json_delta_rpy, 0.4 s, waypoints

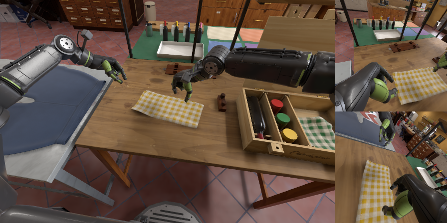R 545 21 106, -4 3 -100, 66 75 -1, 33, tips 15 14 124, 15 80 126, 6 44 75, -10 40 66, -21 39 60. L 580 279 133, -25 -63 -73, -97 14 21, 8, tips 15 -30 124, 15 -63 125, 6 -43 74, -10 -40 66, -21 -39 59. Base. Head 8 50. Camera 100 13 529, 63 9 -77, 14 -99 0

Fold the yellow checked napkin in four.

{"right": {"position": {"x": 11.3, "y": 48.2, "z": -41.7}, "rotation": {"roll": -1.1, "pitch": -1.9, "yaw": 28.1}, "thumb": {"thumb_x": 0.1, "thumb_y": 0.0, "thumb_z": 0.0}, "index": {"index_x": 0.0, "index_y": 0.1, "index_z": 0.0}, "middle": {"middle_x": -0.1, "middle_y": -0.9, "middle_z": -0.4}, "ring": {"ring_x": -0.1, "ring_y": -0.1, "ring_z": 0.0}, "little": {"little_x": 0.4, "little_y": 0.0, "little_z": 0.0}}, "left": {"position": {"x": -0.2, "y": -0.2, "z": 0.2}, "thumb": {"thumb_x": 0.6, "thumb_y": 0.7, "thumb_z": -0.3}, "index": {"index_x": -0.7, "index_y": 0.2, "index_z": 0.3}, "middle": {"middle_x": -0.1, "middle_y": -0.2, "middle_z": -0.4}, "ring": {"ring_x": -0.1, "ring_y": -0.3, "ring_z": -0.6}, "little": {"little_x": 0.5, "little_y": -0.2, "little_z": 0.0}}, "head": {"pan": 0.1, "tilt": 0.0}}
